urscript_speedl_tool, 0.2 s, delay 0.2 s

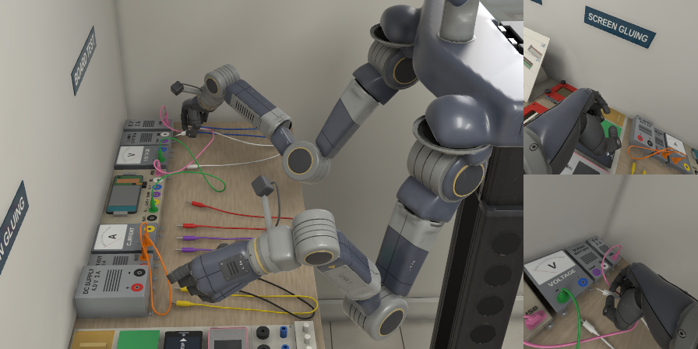R -192 927 1597, -22 97 -10, -39 1 92, 0, tips 18 36 106, 18 57 108, 7 45 62, -10 43 56, -22 41 51. L -115 756 871, -52 59 62, 76 0 65, 14, tips 17 -27 106, 17 -68 108, 6 -44 74, -10 -40 66, -21 -39 60. Base. Camera 999, 0 55 84, 100 -1 0

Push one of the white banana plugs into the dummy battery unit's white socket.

speedl(in_tool([0.013, 0.036, -0.080, -0.04, -0.60, -0.79]), a=5) # right
rq_move(255) # right
set_thumb([0.000, 0.000, 0.000]) # right
set_index([0.000, 0.000, 0.000]) # right
set_middle([0.000, 0.000, 0.000]) # right
set_ring([0.000, 0.000, 0.000]) # right
set_little([0.000, 0.000, 0.000]) # right
speedl(in_tool([0.000, 0.000, 0.000, 0.00, 0.00, 0.00]), a=5) # left
rq_move(217) # left
set_thumb([0.000, 0.000, 0.000]) # left
set_index([0.000, 0.000, 0.000]) # left
set_middle([0.000, 0.000, 0.000]) # left
set_ring([0.000, 0.000, 0.000]) # left
set_little([0.000, 0.000, 0.000]) # left
set_base([0.000, 0.000, 0.00])
